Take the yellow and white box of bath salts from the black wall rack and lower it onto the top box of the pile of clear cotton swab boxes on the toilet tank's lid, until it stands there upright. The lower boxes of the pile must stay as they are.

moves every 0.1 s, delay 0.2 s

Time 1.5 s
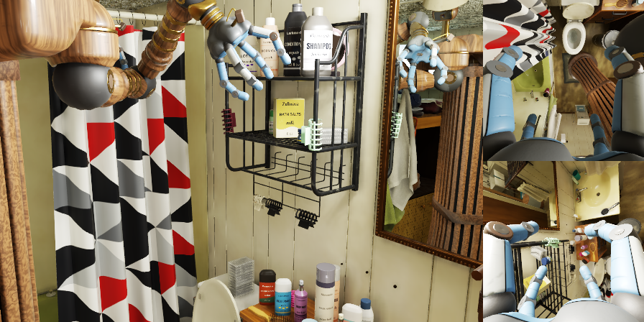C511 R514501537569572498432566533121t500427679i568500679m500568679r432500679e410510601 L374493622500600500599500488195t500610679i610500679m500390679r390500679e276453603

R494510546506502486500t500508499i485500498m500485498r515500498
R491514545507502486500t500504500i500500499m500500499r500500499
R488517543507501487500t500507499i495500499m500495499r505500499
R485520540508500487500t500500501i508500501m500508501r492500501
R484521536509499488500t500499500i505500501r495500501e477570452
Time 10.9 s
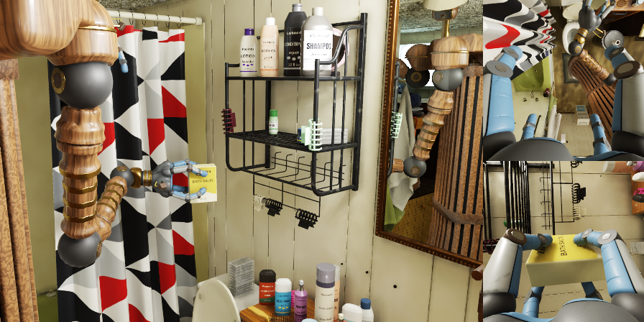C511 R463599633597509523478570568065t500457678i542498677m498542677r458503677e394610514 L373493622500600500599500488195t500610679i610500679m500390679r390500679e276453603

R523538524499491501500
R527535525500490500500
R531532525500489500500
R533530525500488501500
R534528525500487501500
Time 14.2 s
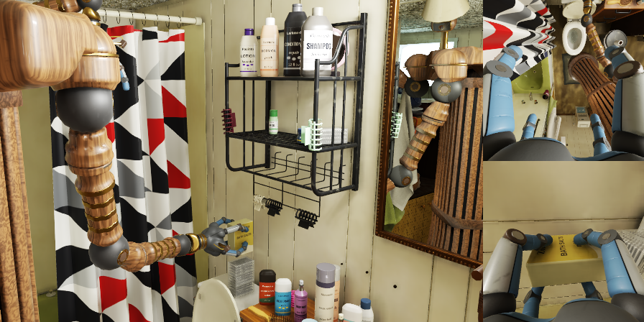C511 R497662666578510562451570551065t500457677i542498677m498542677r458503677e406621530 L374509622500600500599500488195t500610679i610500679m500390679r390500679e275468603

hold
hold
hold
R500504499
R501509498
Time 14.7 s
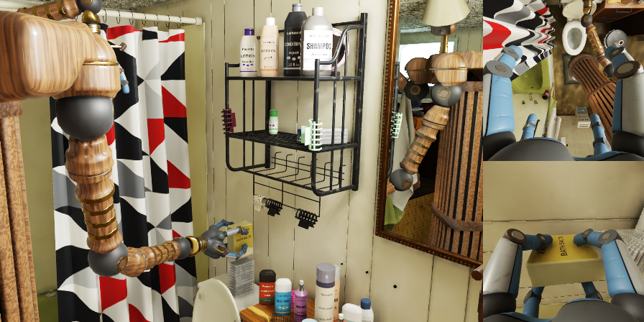C511 R497664666578510562451570551065t500457677i542498677m498542677r458503677e406624529 L374511621500600500599500488195t500610679i610500679m500390679r390500679e276471603

R501509497
R500507498t499514495
R500505498t499514495
R499503499t499514495
R498503499t499514494
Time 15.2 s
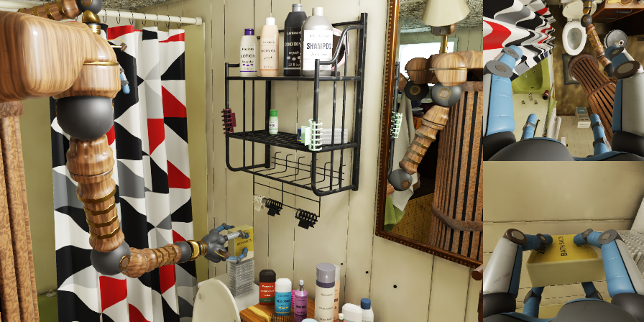C511 R498668666578510562451570551065t500457677i542498677m498542677r458503677e408624530 L374511621500600500599500488195t500610679i610500679m500390679r390500679e276471603

R499502498t499514494
R499501498t499514494
Rt499514494
Rt499514494
Rt499514494
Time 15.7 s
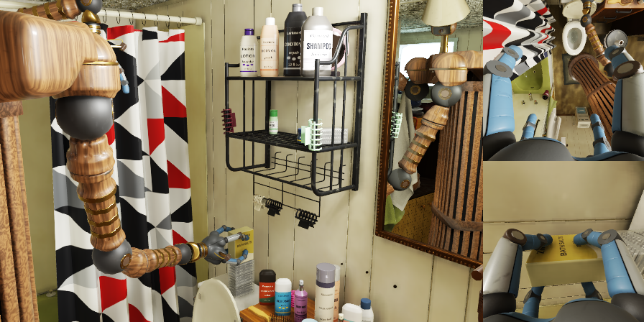C511 R498670666578510562451570551065t500457678i542498677m498542677r458502677e408623531 L374511621500600500599500488195t500610679i610500679m500390679r390500679e276471603

Rt499511496i487505495m506485495r514494495
R499500498t500504499i496504499m504495499r505496499
Rt500499500i501500500m500501500r499500500
R499498498t500499500i502501500m501502500r499500500
Rt500499500i502501500m502502500r499499500
R499497498t500498500i503502500m502502500r498499500
R499496498t500494500i507502500m502507500r494498500
R497496497t500486500i515503501m503515500r486497500
R494497494t500481500i519502501m503520500r482497500
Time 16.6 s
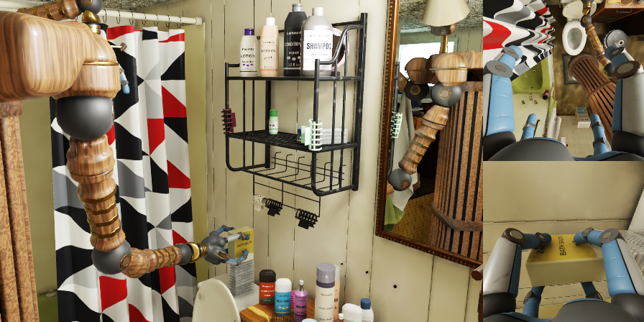C511 R498669666578510562451570551073t500453678i545497677m497545678r454503678e408624531 L374511621500600500599500488195t500610679i610500679m500390679r390500679e276471603

R489497491t500488500i514501501m502514501r486498501
R485496488
R479496483
R474495479
R469493476
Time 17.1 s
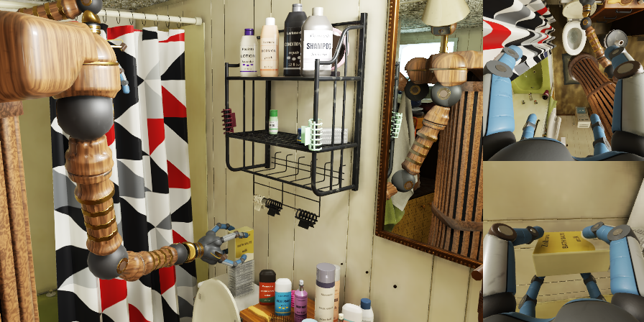C511 R492668661578510562451570551108t500436678i564500678m500564679r437500679e406627522 L374511621500600500599500488195t500610679i610500679m500390679r390500679e276471603

R468491474
R471491476
R476493480
R482495485
R488496490
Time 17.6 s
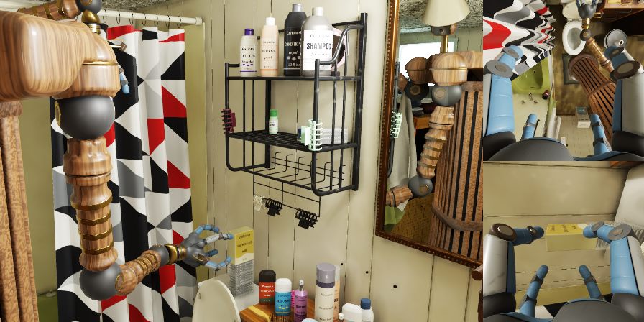C511 R478665650578510562450570551109t500436678i564500678m500564679r436500679e409630506 L373511621500600500599500488195t500610679i610500679m500390679r390500679e276471603

R494498495
hold
hold
hold
hold
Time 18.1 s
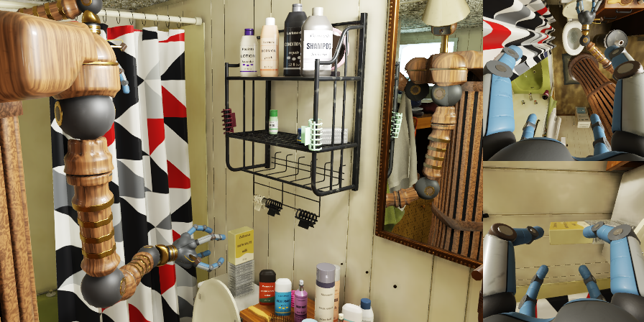C511 R472664646578510562451570551109t500436678i564500678m500564679r436500679e412631500 L374511621500600500599500488195t500610679i610500679m500390679r390500679e276471603

L499499498
hold
hold
R499499499
hold
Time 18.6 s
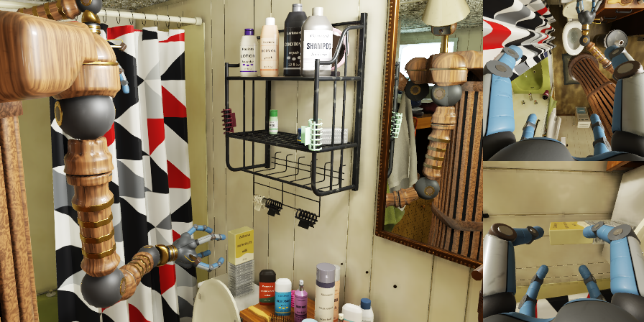C511 R472664645578510562451570551109t500436678i564500678m500564679r436500679e412631500 L374511621500600500599500488195t500610679i610500679m500390679r390500679e276471603

hold
hold
hold
hold
hold
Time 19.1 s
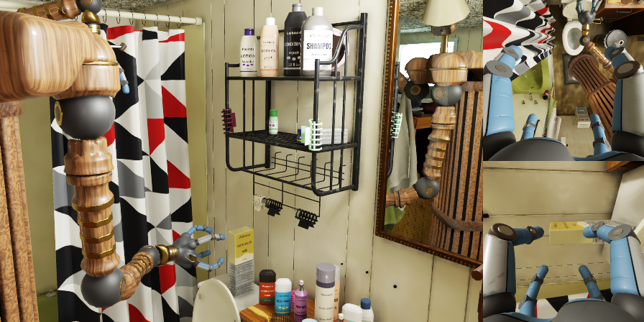C511 R472664646578510562451570551109t500436678i564500678m500564679r436500679e412631500 L374511621500600500599500488195t500610679i610500679m500390679r390500679e276471603

done
